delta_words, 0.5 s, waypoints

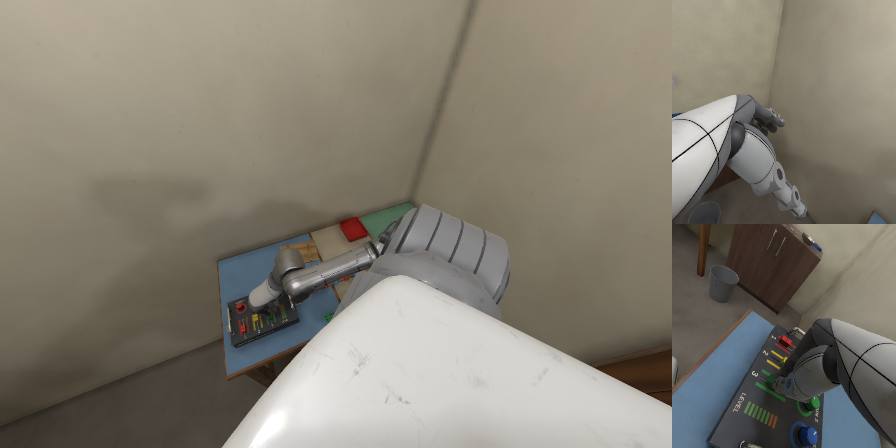R -221 746 284, 0 100 0, -93 0 -38, 0, tips 17 42 135, 18 54 135, 7 47 80, -11 44 71. L -417 67 -308, -13 67 73, 99 11 7, 104, tips 9 10 133, 25 -112 135, 7 -113 135, -11 -113 131. Base. Head -58 47. Camera 823, 0 74 68, 100 0 0

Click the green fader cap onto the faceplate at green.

R down 12 near 1 tipaway 0t501506498i501495498m500500498r500500497 L right 1 near 1 tipaway 0 B500500500
